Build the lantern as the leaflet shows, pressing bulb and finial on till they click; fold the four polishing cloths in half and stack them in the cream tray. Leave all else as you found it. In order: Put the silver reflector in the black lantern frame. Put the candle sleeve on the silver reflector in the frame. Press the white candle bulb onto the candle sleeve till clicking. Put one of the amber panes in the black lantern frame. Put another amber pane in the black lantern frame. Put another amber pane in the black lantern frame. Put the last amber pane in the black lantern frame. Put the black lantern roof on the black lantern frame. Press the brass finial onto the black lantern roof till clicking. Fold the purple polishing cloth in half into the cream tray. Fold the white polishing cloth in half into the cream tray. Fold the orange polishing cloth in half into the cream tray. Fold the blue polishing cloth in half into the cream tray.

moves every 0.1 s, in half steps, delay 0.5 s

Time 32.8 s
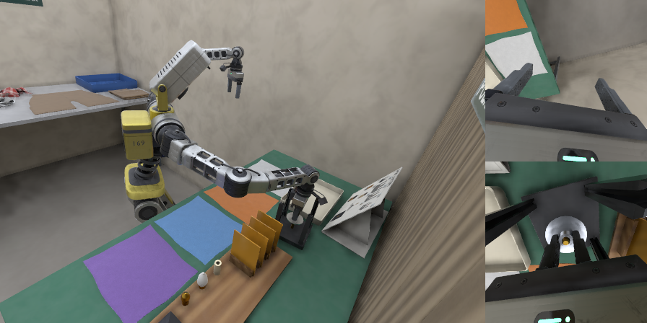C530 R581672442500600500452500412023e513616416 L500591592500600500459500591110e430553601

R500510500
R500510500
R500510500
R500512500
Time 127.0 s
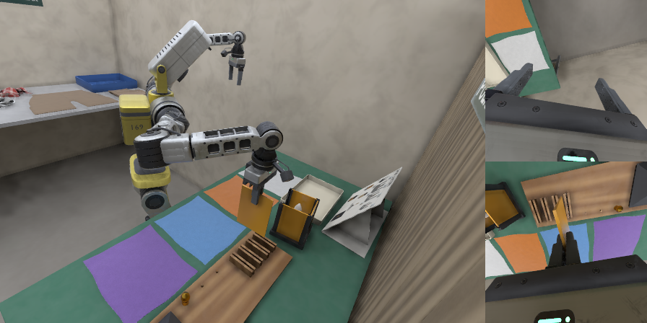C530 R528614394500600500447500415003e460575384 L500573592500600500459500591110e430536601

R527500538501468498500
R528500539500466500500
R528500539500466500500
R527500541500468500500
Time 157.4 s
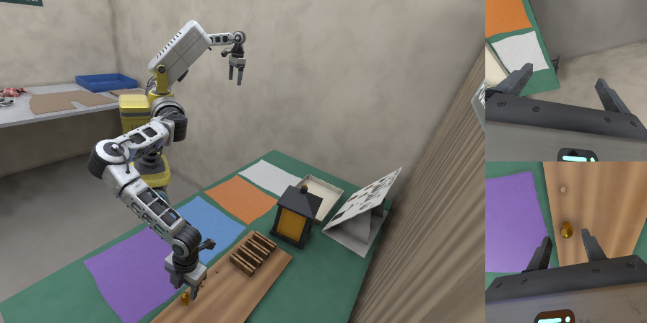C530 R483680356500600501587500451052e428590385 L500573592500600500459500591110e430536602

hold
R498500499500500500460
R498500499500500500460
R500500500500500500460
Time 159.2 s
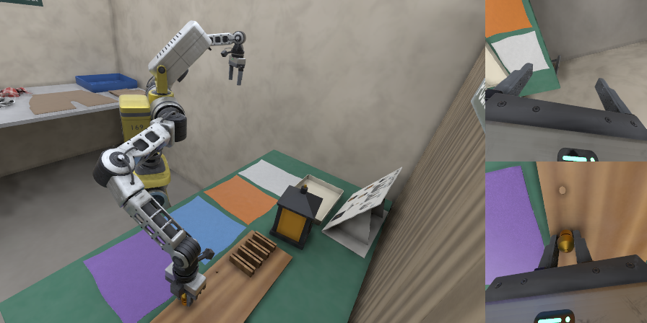C530 R483686356500600501587500451026e429592385 L500573592500600500459500591110e431536602

R514426512e490468506
R531432527e501468503
R548444541e515476497
R556452550e525486493
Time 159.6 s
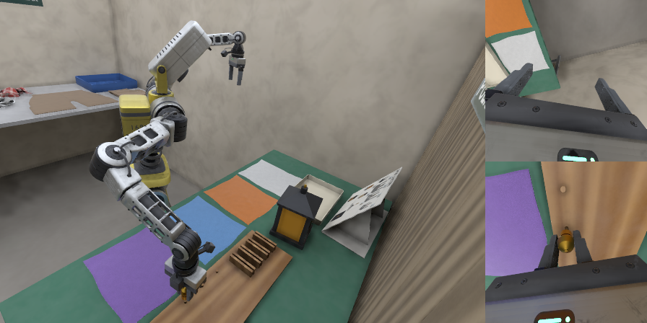C530 R483677356500600500587500451026e426587386 L500573592500600500459500591110e431536602

R559456554
R562456553
R562456553
R561456555
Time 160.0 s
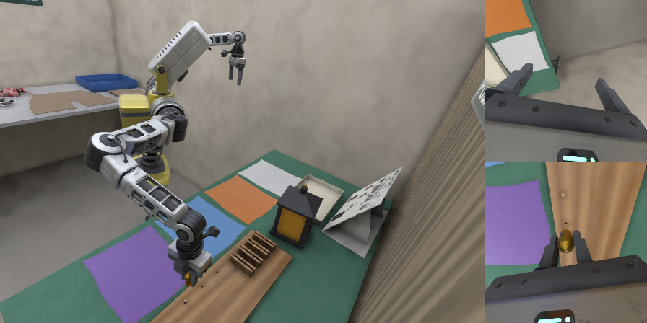C530 R488663360500600500587500451026e426581386 L500573592500600500459500591110e431536602

R561454555e543500492
R562454553e546508492
R562456553
R562456553
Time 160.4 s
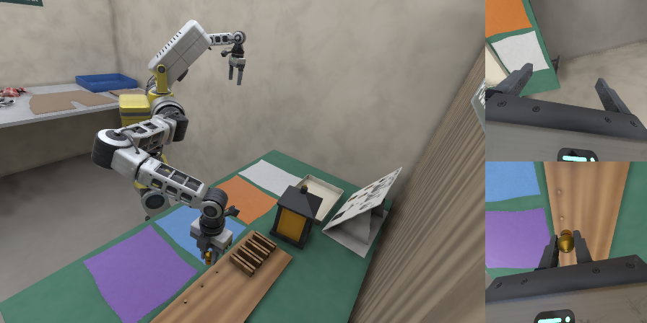C530 R501652371500600500587500451026e434578385 L500573592500600500458500591110e430536602

R561456555
R561454555
R560454552
R560456552
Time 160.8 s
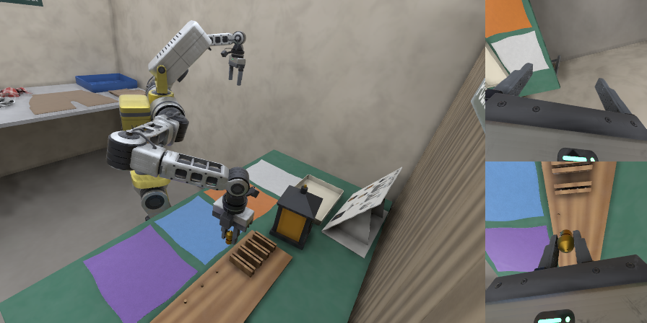C530 R514642383500600500587500451026e444578383 L500573592500600500459500591110e431536602

R561456555
R561456555
R562458553
R563466554
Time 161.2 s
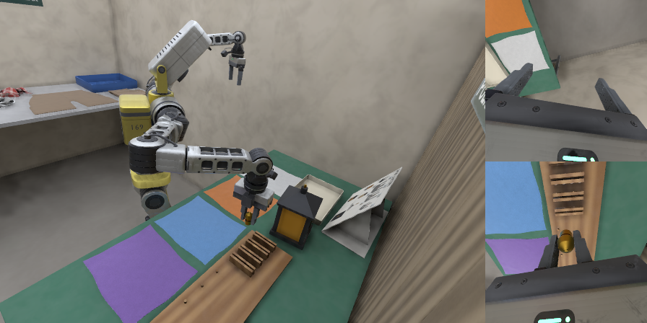C530 R528632395500600500587500451026e459580383 L500573592500600500459500591110e430536602

R566474558
R568486559
R568496562
R568500562e577514560
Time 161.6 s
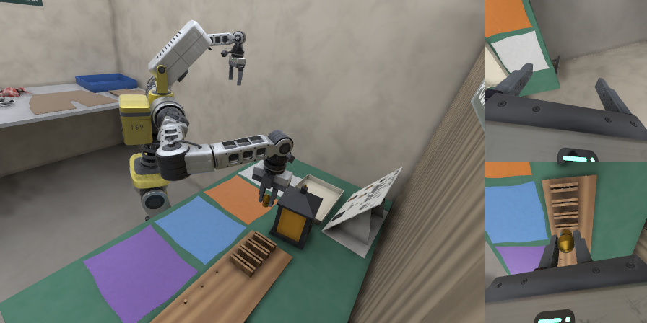C530 R541622407500600501587500451026e477585386 L500573592500600500459500591110e430536602

R570500563e568502562
R571500561e562494565
R569502560e556482568 Le498500499
R562504556e547476563 Le498498499
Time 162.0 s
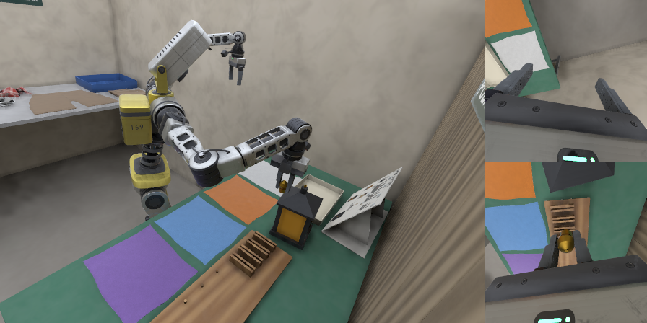C530 R556618420500600501587501451026e496592397 L500573592500600500459500591110e430536602

R554506547
R533516528
R513524510
R503518499
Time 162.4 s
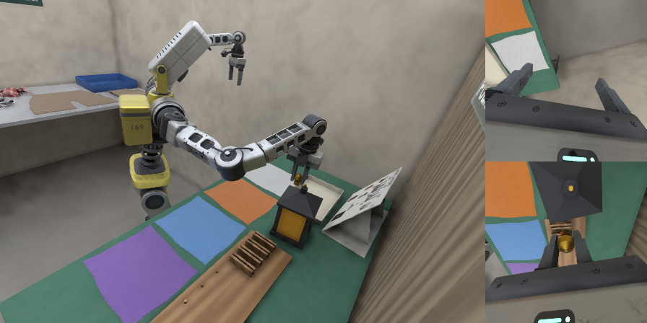C530 R571618433499600501587501451026e511591412 L500573592500600500459500591110e430536602

hold
hold
hold
R499502502
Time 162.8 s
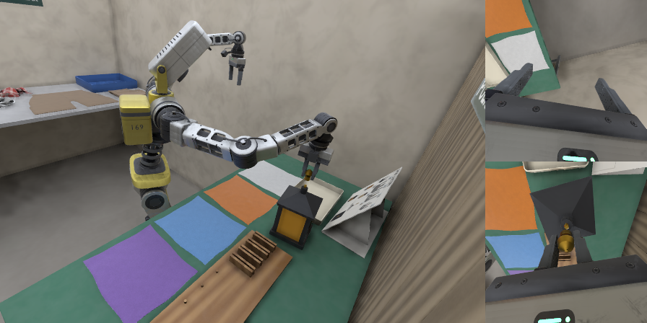C530 R581620442500600500587500451026e516590420 L500573592500600500459500591110e430536601

R499506502
R499506502
hold
R500502500
R500504500
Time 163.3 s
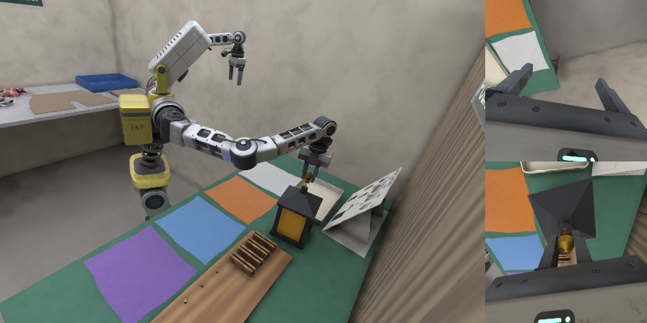C530 R581622441500600500587500451026e516590420 L500573592500600500459500591110e430536601

R500506500
R500506500
R500508500
R500508500
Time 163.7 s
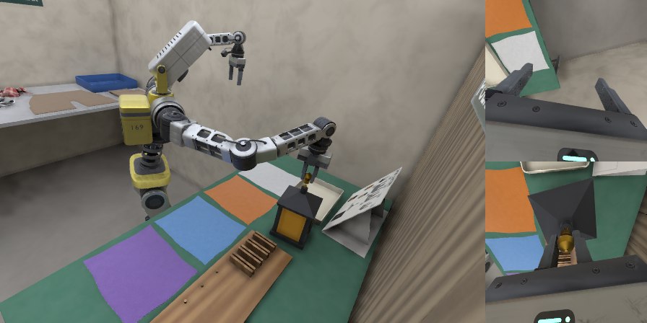C530 R581623442500600500587500451026e516591419 L500573592500600500459500591110e430536601

R500506500
R500506500
R500506500
R500506500
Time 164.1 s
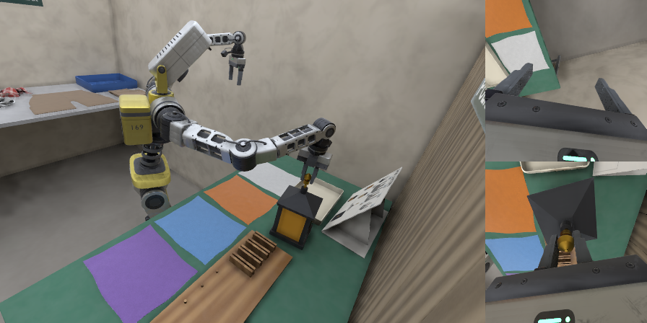C530 R581624442500600500587500451026e515591419 L500573592500600500459500591110e430536601

R500506500
R500506500
R500506500
R500508500
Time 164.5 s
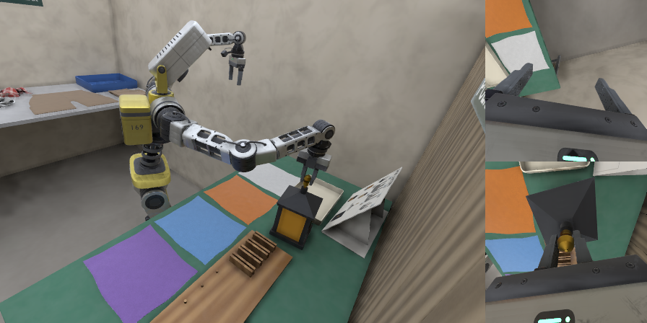C530 R581626442500600500587500451026e515592419 L500573592500600500459500591110e430536601

R500508500
R500506500
R500504500
hold
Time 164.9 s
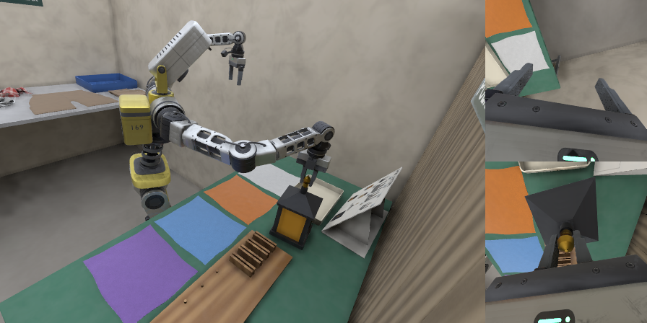C530 R581627442500600500587500451026e515592419 L500573592500600500459500591110e430536601

hold
R500506500
R500512500
R500518500
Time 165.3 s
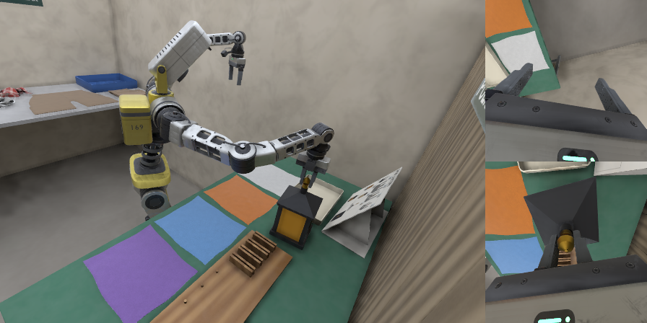C530 R581628442500600500587500451026e515593418 L500573592500600500459500591110e430536601

R500520500
R501522498
R501524498
R501526498
hold
R500524500
hold
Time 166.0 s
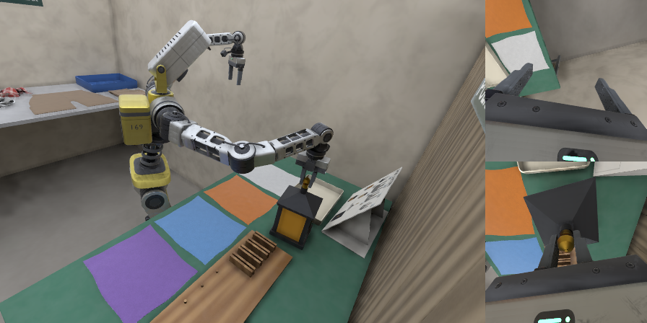C530 R581628442501600501587499451026e515593418 L499573592500600500459500591110e430536601

R500526500
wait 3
R503506499499500502500
R500508500
R500502500499500502500
R498496499
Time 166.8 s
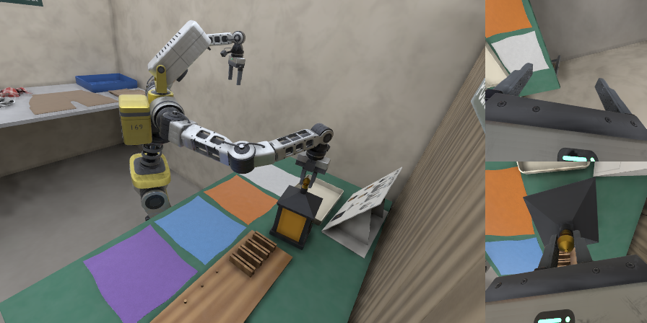C530 R581629442501600501587499451026e515593418 L499573592500600500459500591110e430536601

R498494499
hold
hold
hold
hold
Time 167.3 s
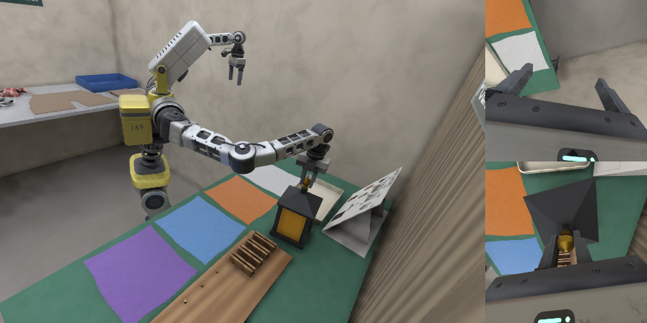C530 R581629442501600500587500451026e515593418 L500573592500600500459500591110e430536601

R499502502
R499504502
R500502500
hold
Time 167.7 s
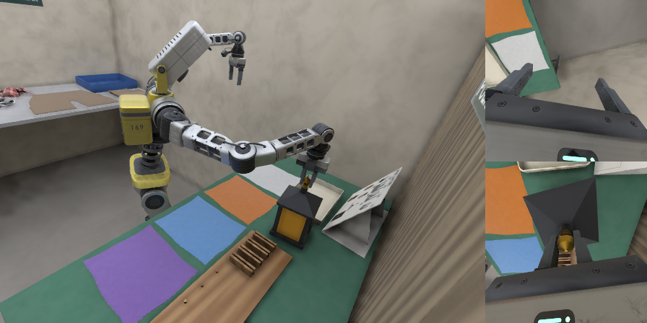C530 R581628442500600500587500451026e515593419 L500573592500600500459500591110e430536601

hold
R500502500499500502525
hold
hold
hold
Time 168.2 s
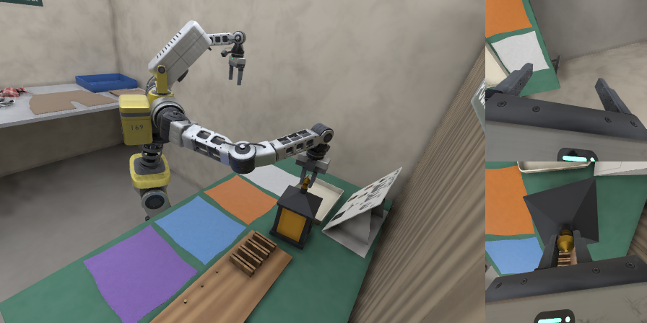C530 R581629442501600500587500451026e515593418 L500573592500600500459500591110e430536601

hold
hold
R500484500 L501506494500494500460
R500466500 L503512486500484500460
R500448500 L507518476500476500460
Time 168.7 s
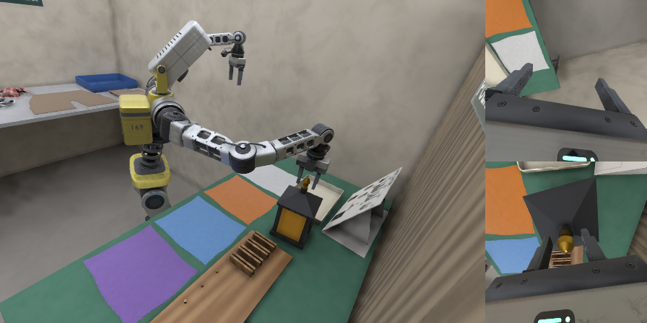C530 R581629442500600500587500451051e515593419 L500573592500600500459500591110e430536601

R499440502 L510524471500470500480
R494450510500494500500 L509526468500468500500
R491468520500486500500e499476502 L509526468500468500500
R488486530500480500500e497482498 L509526468500468500500
R485498535500476500500e498490496 L509526468500466500500e512504495
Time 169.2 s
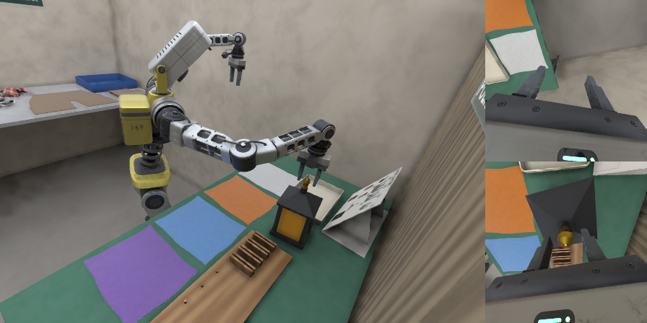C530 R581622442500600500587500451051e516590420 L500575589500600500449500586052e431536601

R483504539500476500500e498498496 L510526466500466500500
R482502540502476501500 L511526469498468499500
R481504538502474501500 L509526468498468499500e515504494
R483504539500474500500e500494500 L509526468500468500500e517510498
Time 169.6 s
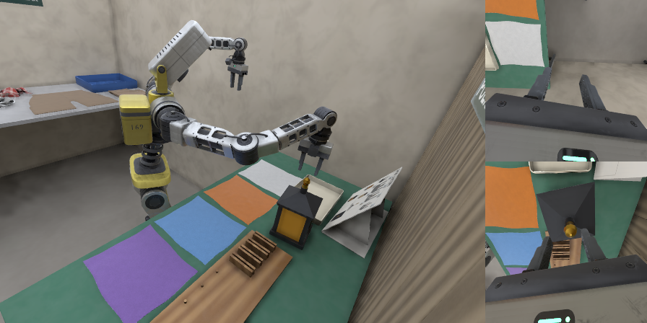C530 R579614446500600500591500459051e516585421 L502581582500600500430500571050e433535598

R483504539500474500500e502490504 L509526468500468500500
R482502540500476500500 L509526468500468500500
R482502540500476500500 L509526468500466500500
R483502539500474500500 L511526469500466500500
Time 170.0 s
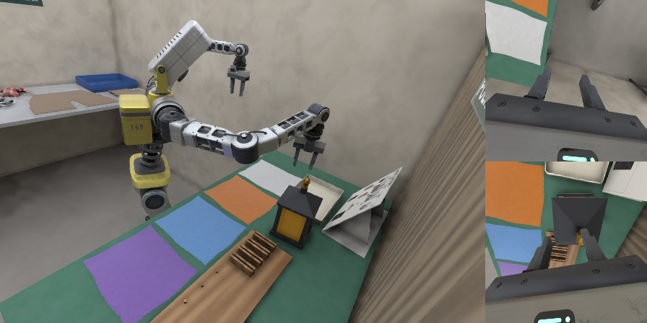C530 R575615454500600500597500478051e516585421 L504587575500600500414500551050e436535597

R483504539502474501500 L511526469500468500500
R483504539502476501500e504496509 L509526468500468500500
R482502540500476500500e502488508 L509526468500468500500
R482502540500474500500e505490512 L509526468501468498500e518506492
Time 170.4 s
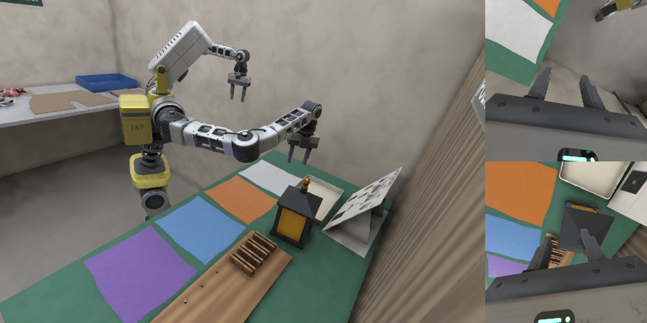C530 R571616463500600500600500497051e517584422 L506593568500600500404500528050e439535594

R483502539500474500500 L509526468498466499500
R483504539500474500500 L511526469498466499500
R483504539500474500500 L509524468500468500500
R483504539500476500500 L509526468500468500500
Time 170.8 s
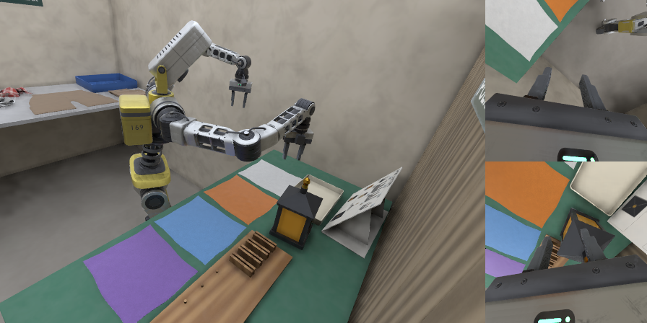C530 R567616472500600500599500516051e517583424 L509599561499600500400499503050e443535589

R483502539502476501500 L509526468500468500500
R482502540502474501500 L509526468500468500500
R483502539500474500500 L509526468500468500500
R483502539500476500500 L509526468500466500500
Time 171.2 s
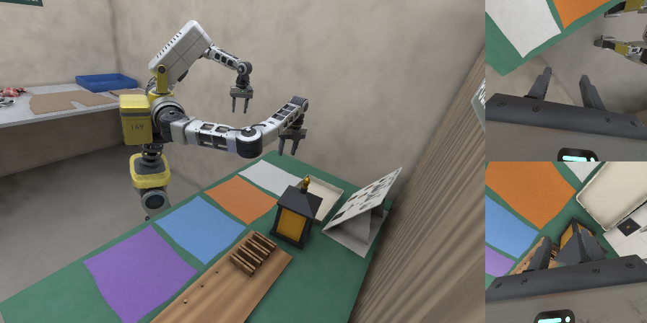C530 R563617480500600500594500535051e519583427 L510604554500600500402500478050e447536586

R483502539500476500500 L511526469500466500500e520512481
R483504539500474500500 L511526469499468497500
R484504537500476500500 L508524470500470500500
R486502533500480500500 L506520473500472500500
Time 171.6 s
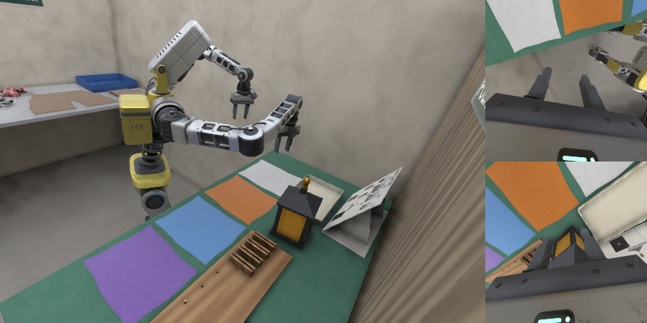C530 R559617489500600500585500553051e521583432 L512610547500600500411500455050e451536580

R488502525500484500500 L506516481500480500500
R493502517500490500500 L504510489500488500500
R498500508 L501506494500494500500
R499500502500498500500
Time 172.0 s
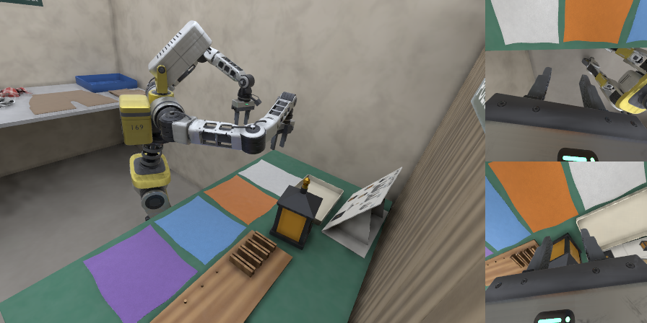C530 R556618497500600500574500568051e522583437 L514616540500600500425500434050e455538574

hold
hold
hold
B500500497
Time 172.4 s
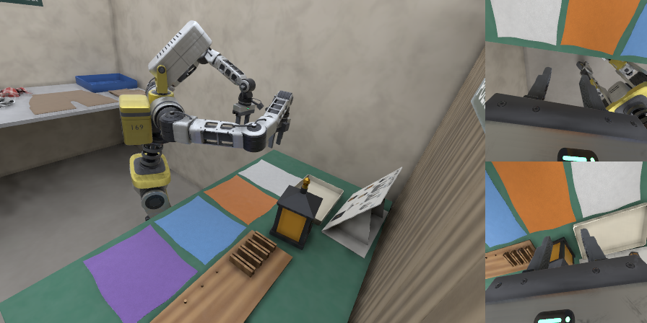C530 R554618501500600500568500573051e523583439 L515618537500600500432500426050e457539571

B500500490
B500500483
L501500498 B500500476
L501500498 B500500470
B500500463
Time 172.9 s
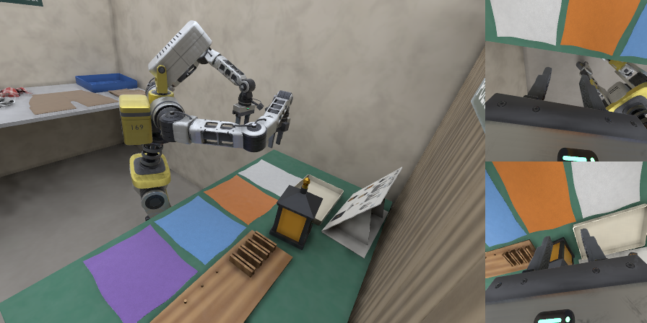C530 R554618501500600500568500574051e523583439 L515618537500600500432500427050e457539571

B500500457
R499500497 L501500498 B500500452
B500500446
B500500441
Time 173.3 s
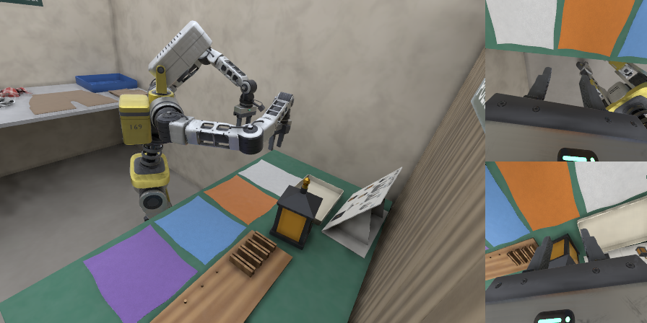C530 R554618491500600500573500569051e518583432 L518618530500600500427500431050e462539568

B500500436
B500500432
L498500499 B500500428
B500500424
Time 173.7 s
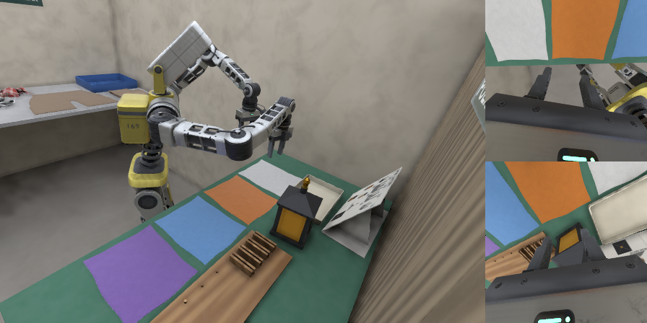C530 R551618471500600500582500557051e507583417 L521618514500600500418500443050e471539560

B500500422
R499500497 B500500420
R498500499500502500500 B500500418
B500500417
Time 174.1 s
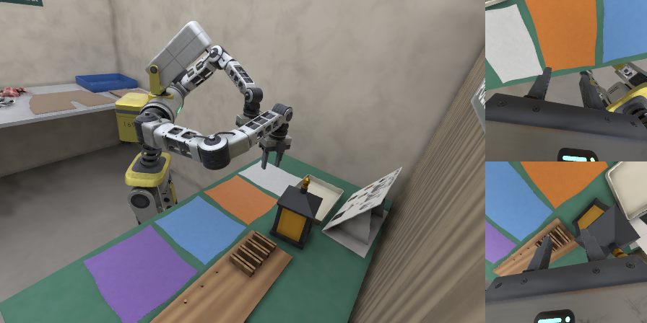C530 R541618444500600500592500539051e487583401 L521618493500600500408500461050e482539548

B500500416
B500500416
B500500417
B500500419
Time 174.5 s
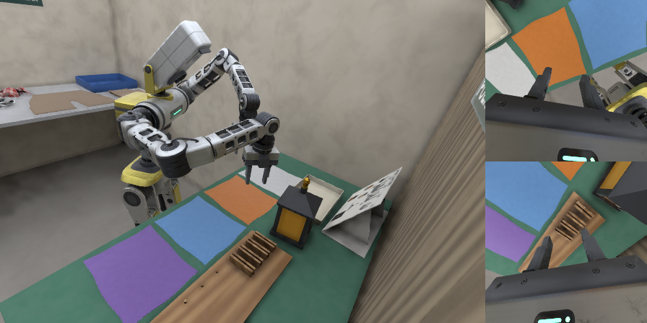C530 R523618415500600500599500515051e460583386 L516618467500600500401500485050e491539530

B500500420
B500500422
B500500425
B500500429
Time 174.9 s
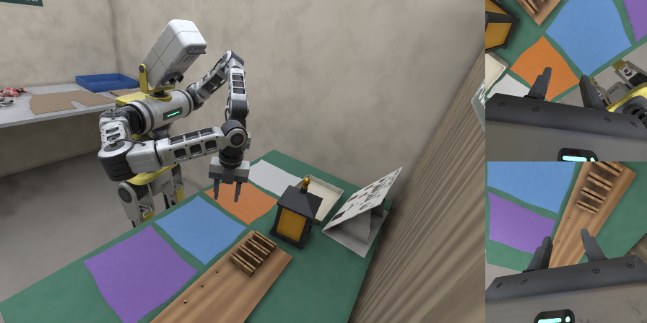C530 R498619391500600500599500489051e430583379 L504618443500600501401500510050e496539510

B500500433
B500500438
B500500442
R503500499 B500500447
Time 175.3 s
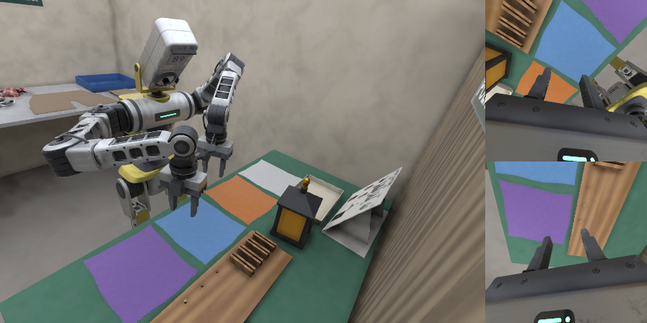C530 R469619374500600500594500466051e400583379 L487618424500600501406500534050e496539491

B500500453
R502500501500498500500 B500500459
B500500465
B500500471
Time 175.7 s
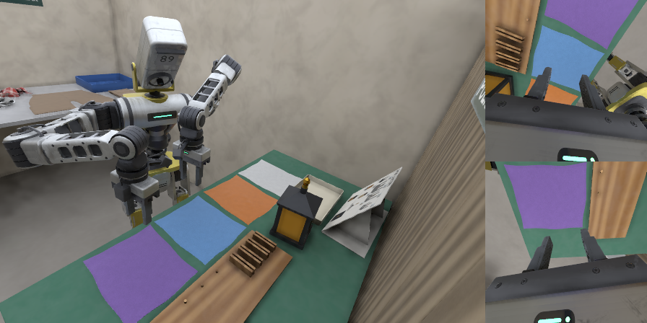C530 R444618367500600500586500448051e376583384 L471618412500600500414500551050e492539476

L503500499 B500500478
B500500485
R503500499 L502500501 B500500492
hold
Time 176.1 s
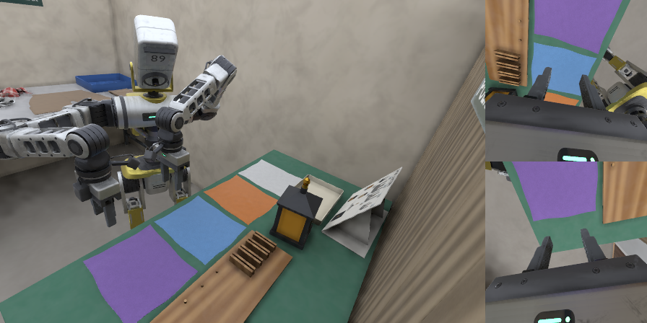C530 R426618364500600500579500438051e362583391 L459618405500600500421500562050e488539466

hold
hold
hold
hold
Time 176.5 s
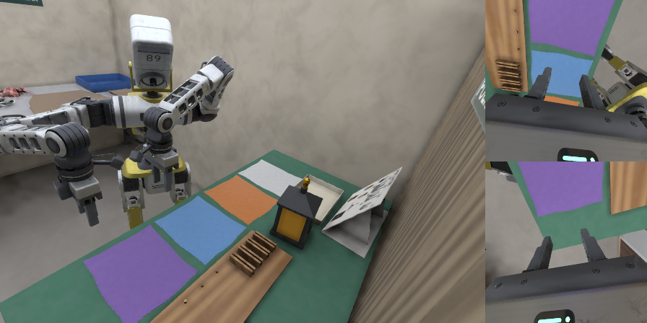C530 R419618364500600500575500434051e357583393 L454618403500600500425500566050e487539463

R500508500e500508500 L500508500e500508500
R500522500e500522500 L500522500e500522500
R500538500e500536500 L500538500e500536500
R500548500e498544499 L500548500e501544498
R500552500e498548499 L500554500e500546496
R500546500e500544500 L500546500e501542498
